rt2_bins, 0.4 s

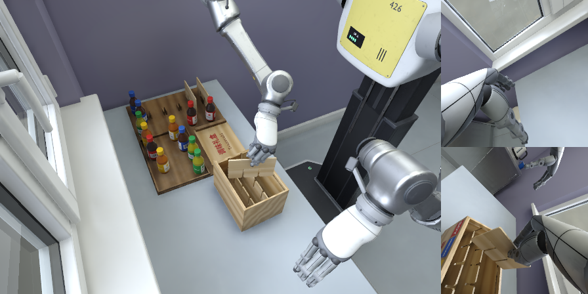R 535 79 245, 41 -7 -91, 38 92 10, 0, tips 17 43 134, 18 57 135, 7 48 68, -11 46 61. L 567 412 332, 0 0 -100, -98 -17 0, 104, tips 9 10 133, 25 -112 135, 7 -113 135, -11 -113 131. Base. Camera 867 538 964, -28 -58 -76, -90 43 0

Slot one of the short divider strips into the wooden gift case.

0 120 151 127 126 127 151 255 128 128 128 128 128 128 128 128 128 128 128 128 128 128 128 128 128 128 0 128 128 128 128 128 128 128 128 128 128 128 128 128 128 128
